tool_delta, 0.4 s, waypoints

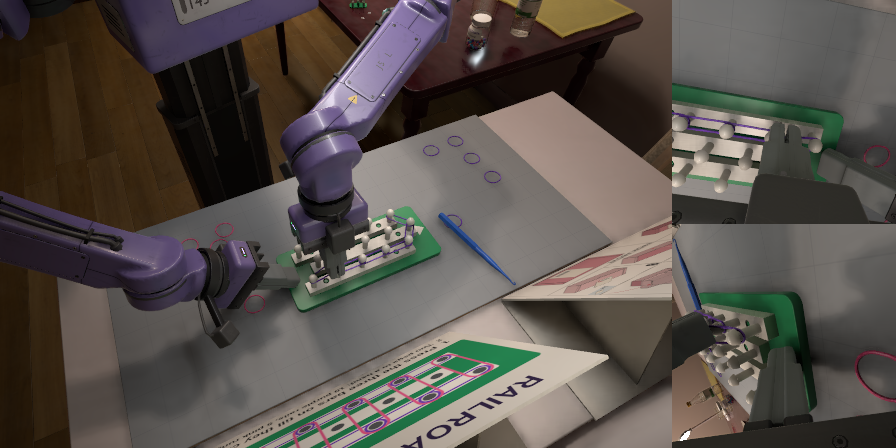R -81 580 343, 71 62 33, -56 78 -27, 0. L -10 537 337, 5 99 -12, -90 0 -43, 2. Base. Camera 612, -1 79 61, 100 1 0

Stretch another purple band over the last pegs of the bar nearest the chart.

R499508506498500500501 L500468508500500500502 B500500500
